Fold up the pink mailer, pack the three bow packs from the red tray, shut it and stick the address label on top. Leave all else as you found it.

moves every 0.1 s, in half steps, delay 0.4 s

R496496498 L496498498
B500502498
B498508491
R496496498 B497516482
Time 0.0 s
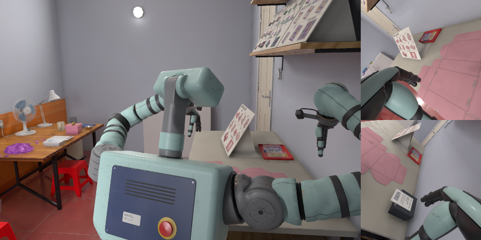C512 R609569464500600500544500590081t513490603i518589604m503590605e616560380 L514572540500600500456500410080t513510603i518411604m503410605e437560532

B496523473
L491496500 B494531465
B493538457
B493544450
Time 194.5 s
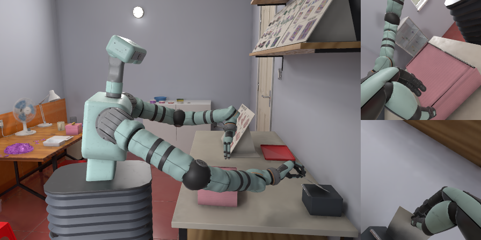C512 R614606507584550520549413511000t513535603i518541605m504542605e509583453 L554609571500600500519500598032t512483605i518439606m503438605e497574626

R391488551e480526486
R390488553e480530495
R390488553e480536504
R388492552t503525487m497489494e483542514
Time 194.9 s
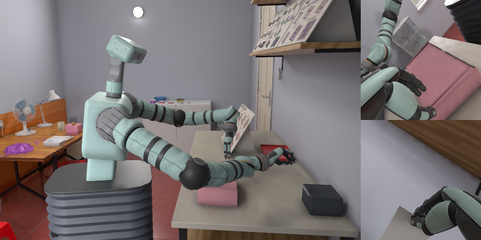C512 R603596513584550520549414512000t513535603i518541605m505542605e507580446 L554609571500600500519500598032t512483605i518439606m503438605e497574626

R388496552e481548522
R390504553e479556532
R392510554e476560542
R389514555e471564548
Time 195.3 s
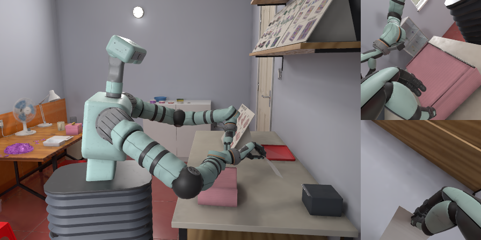C512 R578593524584550520549414512000t514535603i518541605m507542605e502586443 L554609571500600500519500598032t512483605i518439606m503438605e497574626

R398514550e470560552
R437506531
R477500512
hold
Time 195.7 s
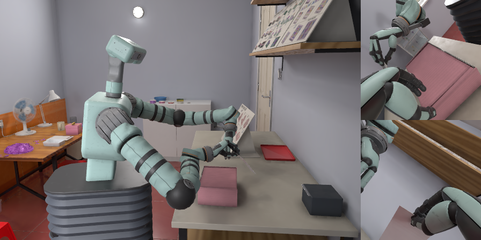C512 R554594535584550520549414512000t513535603i518541605m505542605e497598450 L554609571500600500519500598032t512483605i518439606m503438605e497574626

hold
hold
hold
R498498499
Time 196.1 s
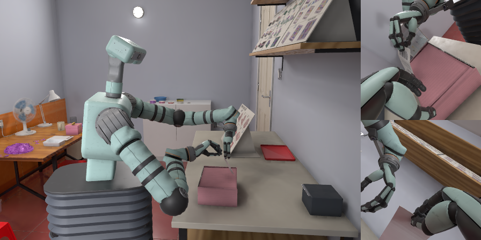C512 R540596543584550520549414512000t513535603i518541605m505542605e492606457 L554609571500600500519500598032t512483605i518439606m503438605e497574626

R497498497t504525487m499488493
hold
hold
hold
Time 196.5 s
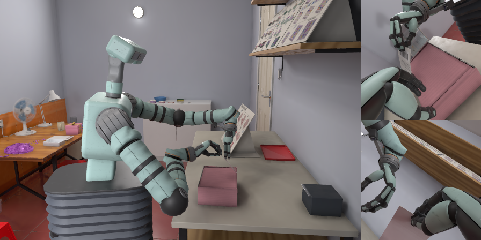C512 R540597542584550520549413512000t513535603i518541605m505542605e492606457 L554609571500600500519500598032t512483605i518439606m503438605e497574626

R492518503 L502498490
R487538505 L506498478
R482540505 L503498470
R479536503e488510501 L498498466
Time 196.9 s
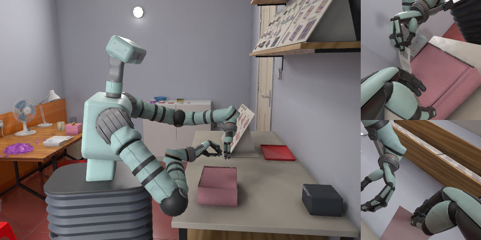C512 R540597542584550520549413512000t513534603i518541605m504541605e492606456 L554609571500600500519500598032t512483605i518439606m503438605e497574626

R476534504 L492498461498500499500
R475530506 L489500457
R476530504 L487504448
R477532503 L486506439
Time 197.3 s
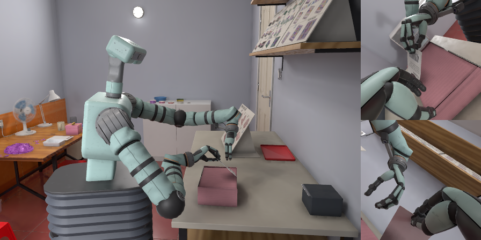C512 R537604543584550520549413512000t513534603i518541605m504541605e489609457 L555609566500600500519500598032t512483605i518439606m503438605e499574621

R481530502 L484510429
R486526502 L483516426
R490514502 L486526443
L491536467
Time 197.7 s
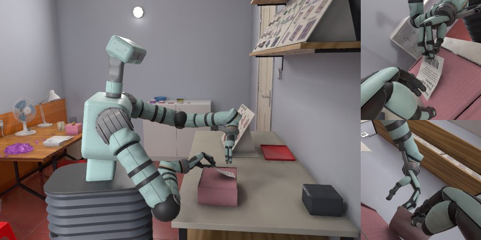C512 R533611544584550520549413512000t513534603i518541605m504541605e485612457 L554610557500600500519500598032t512483605i518439606m503438605e500575618

L493534486
L497526497
L497514501
Li500499500
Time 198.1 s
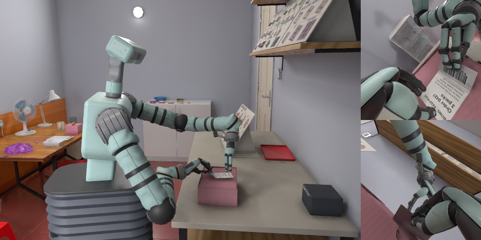C512 R530617544584550520549413512000t513535603i518541605m504541605e482614458 L551615543500600500519500598032t512483605i518439606m503438605e501577609

hold
Lt501500500
hold
Li500498500m500500501
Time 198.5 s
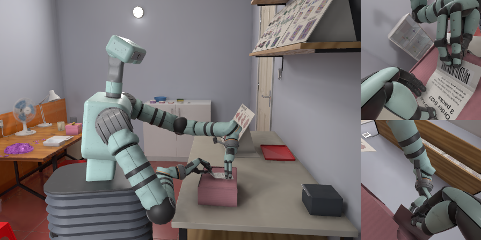C512 R530617544584550520549413512000t514534603i518541605m504541605e482614458 L550620540500600499519501598031t512483605i518439605m503439605e500580607

Rt502513495i499490496m500494497 L500500509
Rt501500500i500499500m500499500 L505488522
Rt500499500i500501500m500501500 L493482525
Rt499499500i499502500m500502500 L460484515i500501500
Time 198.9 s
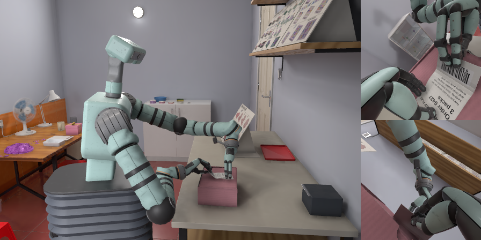C512 R530617544584550520549413512000t514534603i518541605m504541605e482614458 L550620541500600499519501598031t512483604i518439605m503438605e500580607

Rt499499499i500504500m500502499 L452494504
Rt500498500m500503500 L473506501
Rt500491500i499510500m500510500 L493512501m500500499
Rt499489501 L500516500
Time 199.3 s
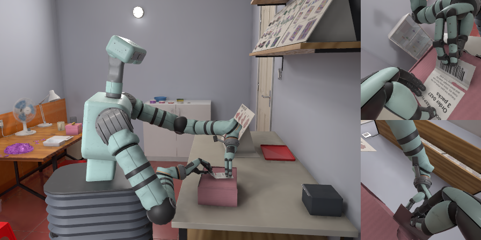C512 R530617544584550520549413512000t514533604i519542606m504542606e482614458 L550618544500600500519500598032t513483604i518437605m503438606e500580610

Rt499489501 L500512500
Rt499492501m499503500 L497506501
R488496501t499494500
R467494505t499497500e491506505
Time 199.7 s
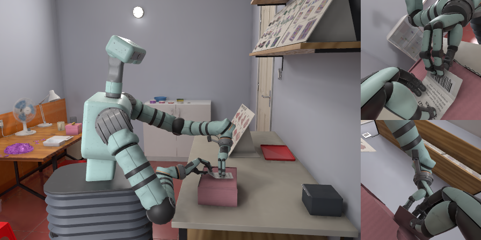C512 R530617545584550520549413512004t514530603i519547606m504546605e482614458 L544620544501600500519500598032t513483605i518438605m503438606e497583614

R447490509t499499500e484512510
R440488512t500501500 Lt496502500m500499501
R434478514t501503500
R428462513 Lt495503500
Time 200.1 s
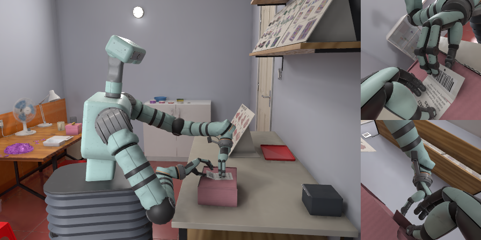C512 R529617545584550520549413512022t513519605i518554605m503553605e482614458 L544620544500600500519500598031t513483604i518439605m503439605e497583614

R440462510t503505499 Lt495503501
R469480506t502506499e495506511 Li500499501
Rt502505499 Lt495503501
Rt502505499 Lt494504501
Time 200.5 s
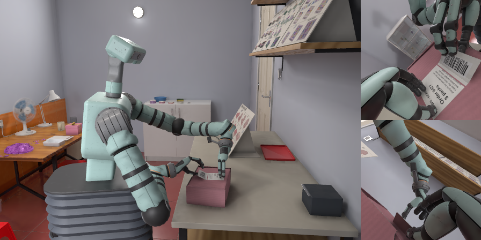C512 R516614547584550520548413512024t511517605i518554605m503553605e475619462 L544620544500600499519500598030t515481604i518439605m503438605e497583614

Rt501503500 L501508503t494505501i500501500m500501500
Rt500502500 Lt496506500
Li500501499
Lt497507500
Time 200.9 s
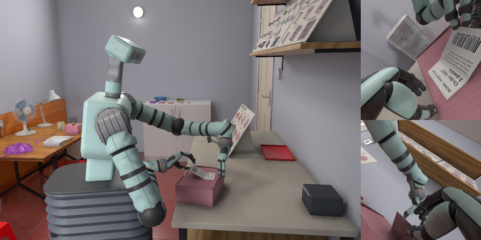C512 R511610548584550520548413512020t512521605i518554605m503553605e475620464 L544620544500600500519500598030t515481604i518438606m503438606e497583614

hold
Rt500501500 Lt497508501i500499500m500499500
R497500501500502500500 L500496504t497515501i500493500m500493500
R495506502500508500500 L498482504t497519500i500490500m500492500
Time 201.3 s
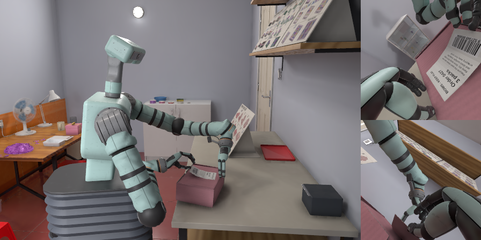C512 R510610548584550520549413512017t513524604i518554605m503553605e475620464 L544620544500600500519500598030t512481604i518438605m503439606e497583614

R494508504500510500500 L467476496500504500500t500510500i500493500
R493506501501512498500 L422478488500510500500t503499500
R493508501501512498500 L408488493t503495500
R493508501500510500500 L423496504499504502500i500501500
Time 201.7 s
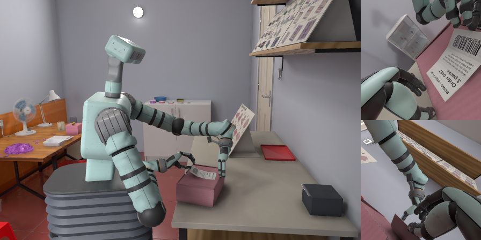C512 R510611548584550519549413511016t513525604i518554605m503553605e474620464 L544620544500600500519500598037t510486605i518437605m503437606e497583614

R496510500500510500500 L455508508
R497510501500512500500 L483518503t501499500
R500506500 L496520500
L498518499
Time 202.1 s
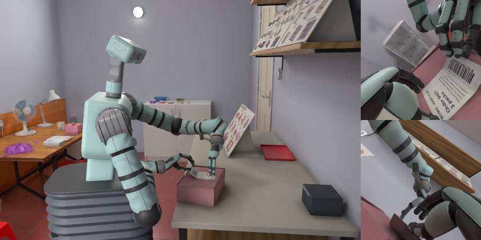C512 R510613548586549512549413507016t513525604i518554605m503553605e470623468 L532616543501600500523500597051t512494605i518430605m503431606e495584621

R498498499500502500500 L498510499
hold
L497494501t500499500
L497480501m500498501
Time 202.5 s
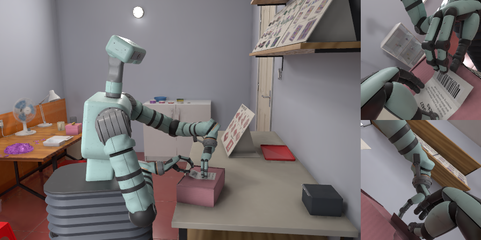C512 R509615548587550506549413503016t513525604i518554605m503553605e466624471 L526620544500600500524500597048t513492605i518431605m503431606e492587623

R498496499 L481476502504500511500m500499500
L458482509507500528500
L463496509506500525500
L481510502503500512500
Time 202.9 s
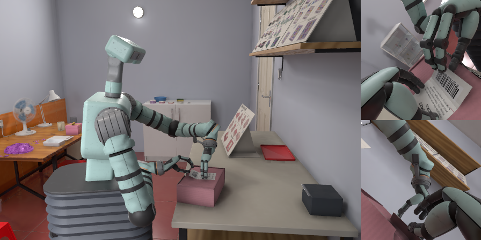C512 R509615548587550505550413503016t513525604i518554605m503553605e465625472 L526620544500600500524500597048t513492605i518431605m503431605e492587623

L494518499
L498520499
L500512500
L499506502m500500501
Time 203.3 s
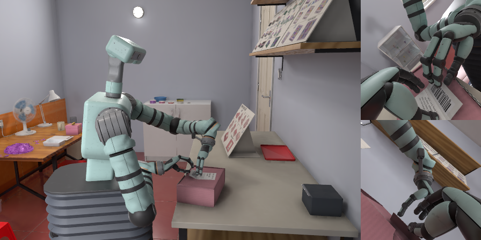C512 R509615548587550505550413503016t513525604i518554605m503553605e465625472 L520617546487599503524500597048t513491605i518431605m503430605e493584625

L499494502
L499480502
L482476505504500511500
L458484509507500528500
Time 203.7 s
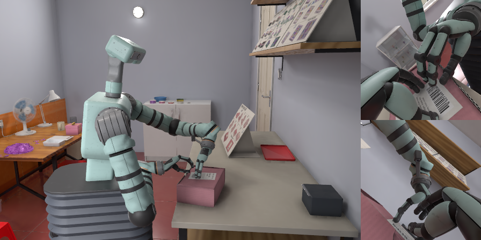C512 R509615548587550505550413503016t513525604i518554605m503553605e465625472 L519620546485599503524501597048t513491605i518431605m504431604e492586624

L461498508506500525500
L481510502503500512500
L494518499
L498520499
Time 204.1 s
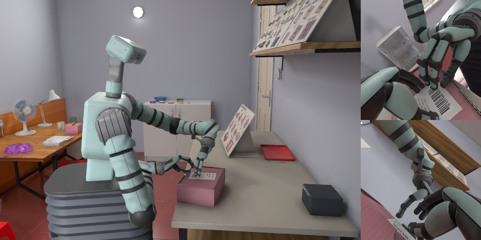C512 R509615548587550505550413503016t513525604i518554605m503553605e466625471 L518618546481598504524500597048t513491605i518431605m504430605e493584625

L500512500
Lm499499501
hold
L499506502
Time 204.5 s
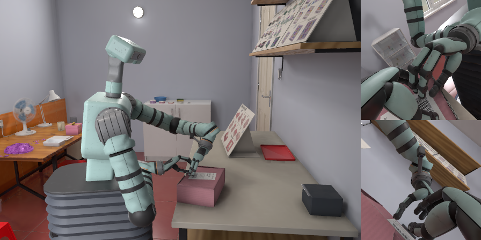C512 R509615548587550505550413503016t513525604i518554605m503553605e465625472 L512620547470595507524500597048t513491605i518431605m504431605e493584625

hold
Lm498499502
Lm498498502
hold
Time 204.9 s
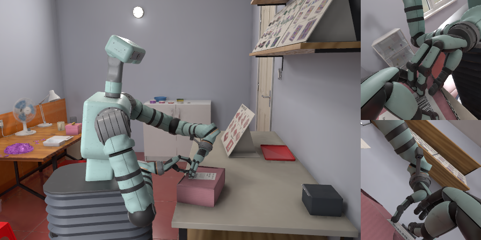C512 R509615548587550505550413503016t513525604i518554605m503553605e465625471 L512620547470595506524501597048t513491605i518431605m504431604e492585625

Lm498498502
R503498499 Lm497498503
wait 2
Lm498497502
Lm498497502
R498498499 L506508501
R494494499 L522508499m498496502
R489488499 L537508497
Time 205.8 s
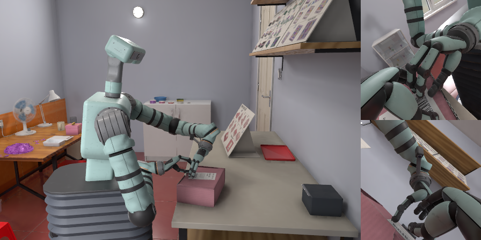C512 R509615548587550505550413503016t513525604i518554605m503553605e466624471 L512620547470595506524502597047t513491605i518431605m503431605e492585625

R489486499 L543508493m497497501
R492482498 L545508494
R495466502 L544508496m496499501
R497450505e517496516 L539508496
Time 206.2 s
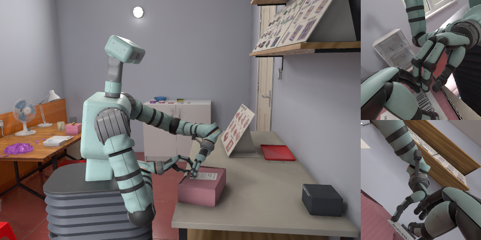C512 R508615548587550505550413503016t513525604i518554605m503553605e465625471 L515620547469595506524502597048t513491605i518431605m504430606e493584624

R500440504e523494522 L522506499m496501501
R500436504 L508496502
R501434507 L505472504503498497500m497502501
R499442506 L509448515501498494500
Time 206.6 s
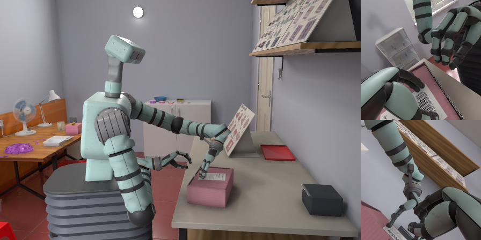C512 R507609549587550505550413503016t513525604i518554605m503553605e465625473 L525620546469595506524502597049t513491605i518431605m504428605e497582618

R497466503 L518436541495496487500m502502499
L529438566489494480500m503501499
L537442578489494475500
L541442583488494474500
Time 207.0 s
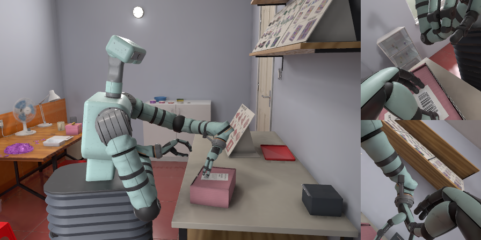C512 R508595550586550505550413503016t513525604i518554605m503553605e469624479 L528616546470595506524501597048t513491605i518431605m500429606e498579617

L543444584487494476500
L537452572489494480500
L520472538494496489500
L503490508
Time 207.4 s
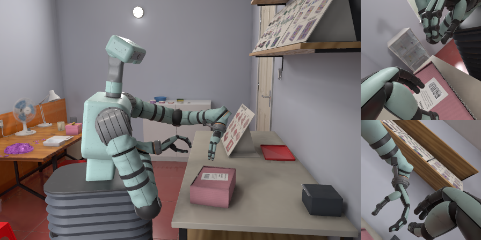C512 R507593550587550505550413503016t513525604i518554605m503553605e469624481 L536603561486599498520505598048t513491605i518431605m503430606e496574629

hold
hold
hold
L498498499
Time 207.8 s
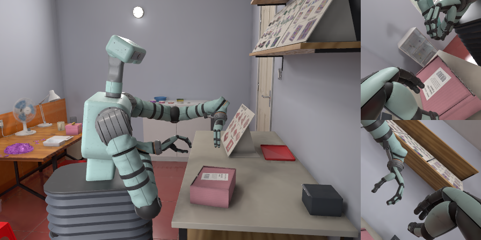C512 R507593551587550505550413503016t513525604i518554605m503553605e469624481 L543595573499600490517510598048t513491605i518431605m503430606e492571638

L499498497
hold
hold
L497498497
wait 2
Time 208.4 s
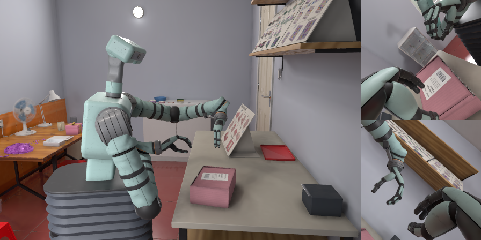C512 R507593551587550505550413503016t513525604i518554605m503553605e469624481 L543595573498600491517509598048t513491605i518431605m503430606e492571638

hold
hold
hold
hold
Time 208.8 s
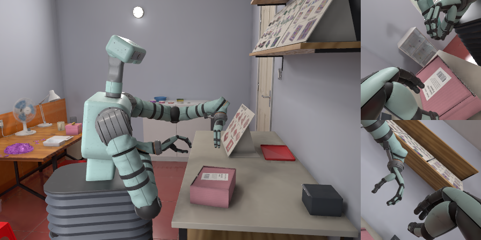C512 R507593551587550505550413503016t513525604i518554605m503553605e469624481 L543595572498600491517509598048t513491605i518431605m503430606e492571638

hold
hold
hold
hold
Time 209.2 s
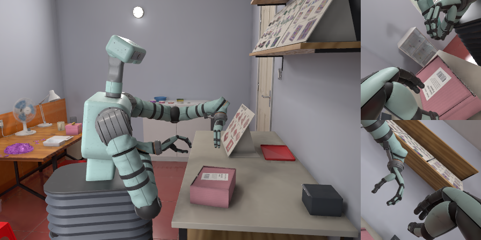C512 R507593551587550505550413503016t513525604i518554605m503553605e469624481 L543595572498600491517509598048t513491605i518431605m503430606e492571638

hold
hold
hold
hold
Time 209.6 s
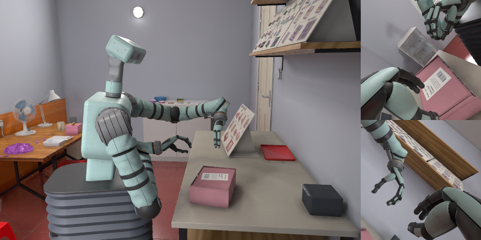C512 R507593551587550505550413503016t513525604i518554605m503553605e469624481 L543595572498600491517509598048t513491605i518431605m503430606e492571638

done
